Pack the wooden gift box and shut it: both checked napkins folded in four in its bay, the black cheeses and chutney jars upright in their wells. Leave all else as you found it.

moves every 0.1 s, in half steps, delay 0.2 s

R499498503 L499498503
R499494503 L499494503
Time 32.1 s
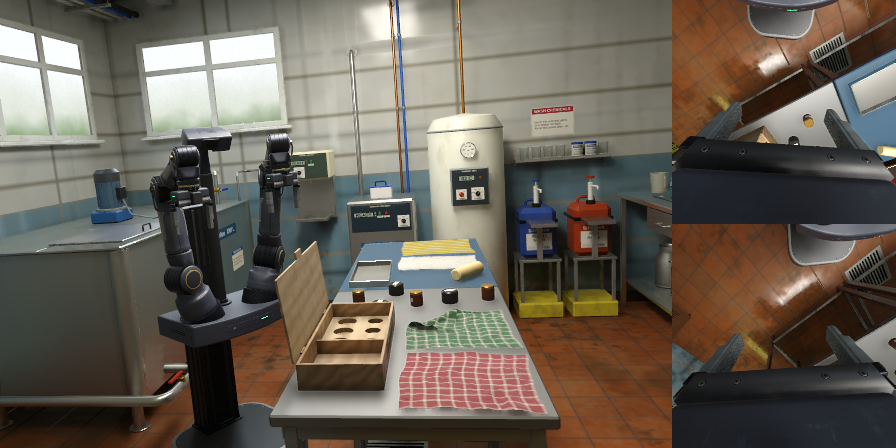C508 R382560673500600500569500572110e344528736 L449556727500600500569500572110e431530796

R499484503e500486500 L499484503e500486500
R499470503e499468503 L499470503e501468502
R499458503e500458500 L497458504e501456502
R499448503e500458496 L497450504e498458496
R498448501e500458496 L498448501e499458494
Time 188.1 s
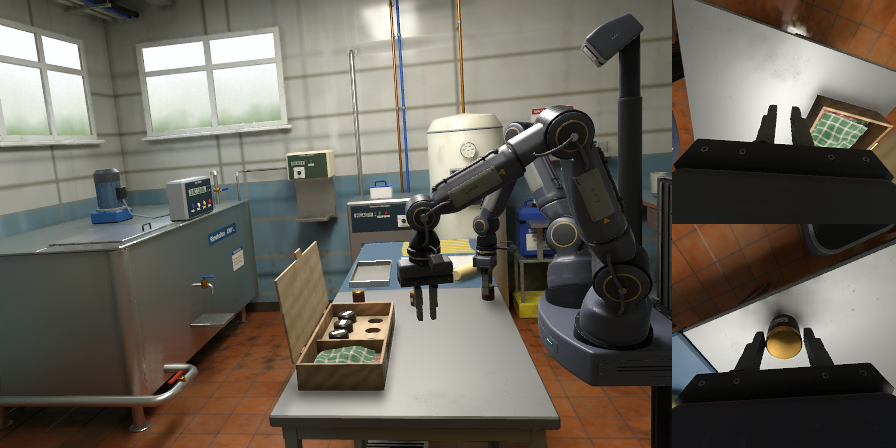C508 R617637699498600501456500410047e642508672 L540598533500600510400500496018e610504518

hold
R500498500500500500497
hold
R502498499500500500497
hold
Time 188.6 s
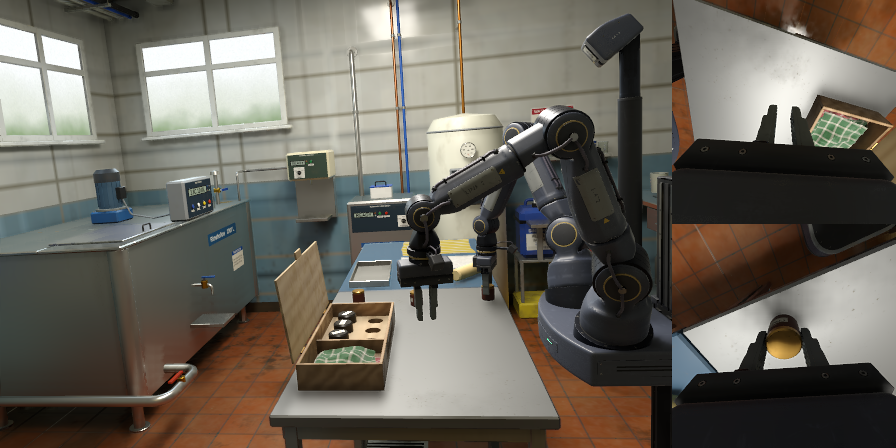C508 R617637699498600501456500410043e642508672 L540598533500600510400500496018e610504518

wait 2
R502456499
R499412498
R496392496
R485400488
R454430476500496500500
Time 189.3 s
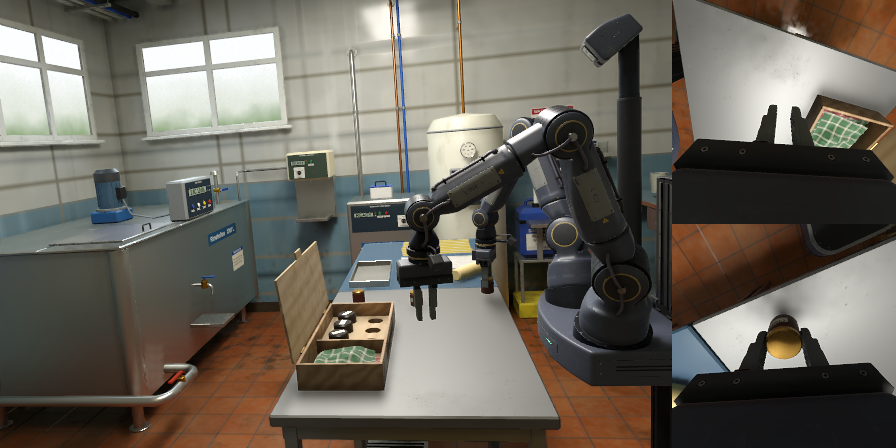C508 R617622699498600501456500410043e654503664 L540598533500600510400500496018e610504518

R426462464500492500500
R409486454500492500500
R406496451500492500500
R407500453500492500500
R408500452498492501500
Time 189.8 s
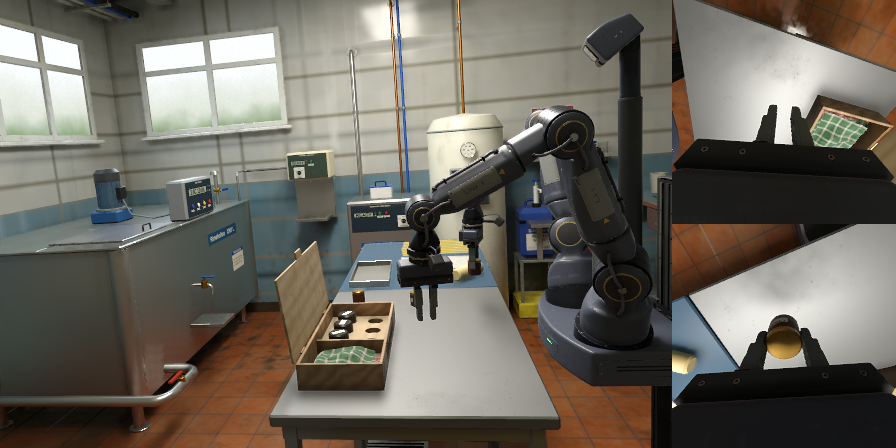C508 R600612691499600501461500408043e652502663 L540598533500600510400500496018e610504518

R408500452499492503500
R406500451501490502500
R408498455500492500500
R407498453500492500500
R407500453501492502500
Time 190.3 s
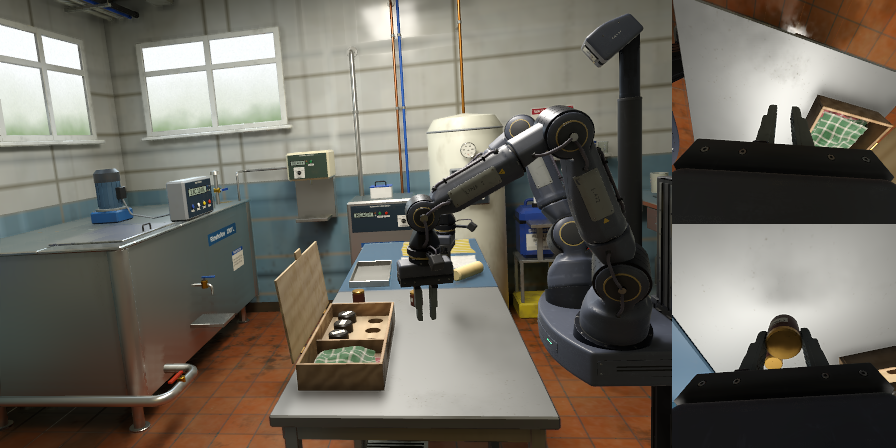C508 R575613678499600501468500405043e634506663 L540598533500600510400500496018e610504518

R406500451499492503500
R407498453498492501500
R408498452500492500500
R409500454501492502500
R409500454501490502500
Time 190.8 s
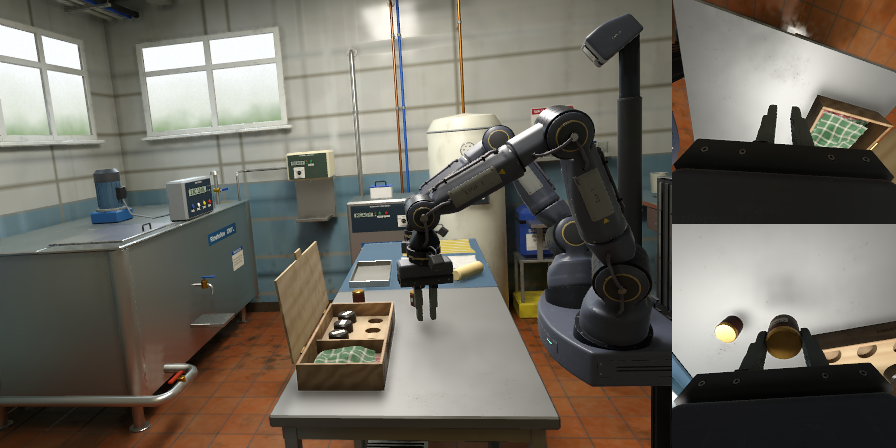C508 R550613665499600500475500403043e615513658 L540598533500600510400500496018e610504518

R408498455501490502500
R409500454500492500500
R422508461498494501500
R443516471499494503500
R467532483
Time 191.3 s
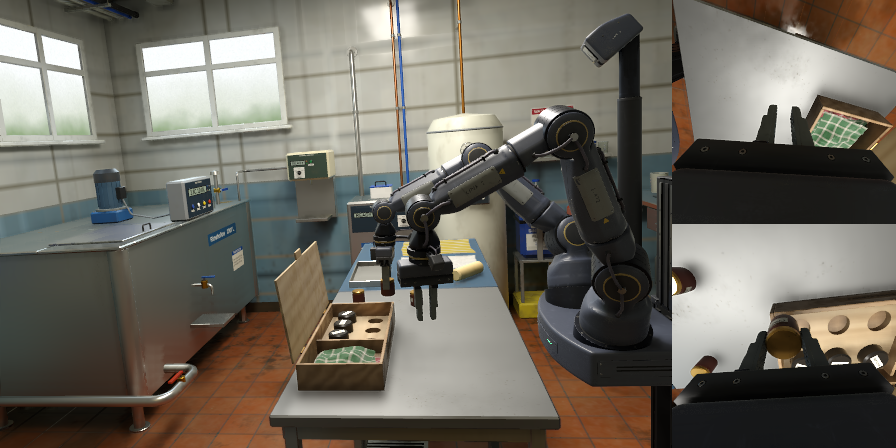C508 R525613653499600500483500402043e597526651 L540598532500600510400500496018e610504518

R484546490
R497534499
hold
hold
hold
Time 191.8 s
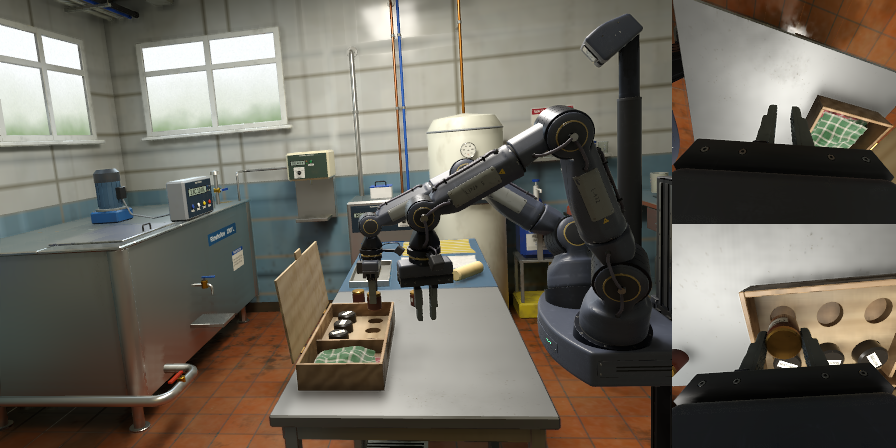C508 R518622650498600500485500401043e592532650 L540598532500600510400500496018e610504518

hold
hold
R500520500
R500542500
R500550500
R503544501
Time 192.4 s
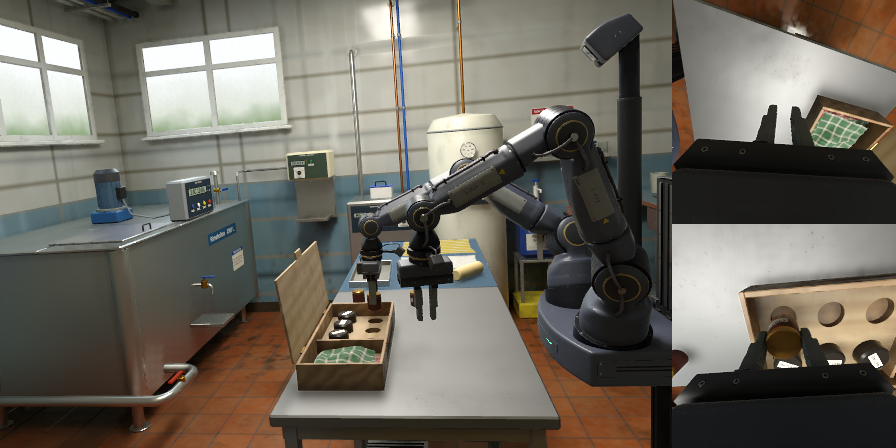C508 R518626650498600500485500401043e591534650 L540598532500600510400500496018e610504518

R503536501
R502528499500500500507
R502516499
hold
hold
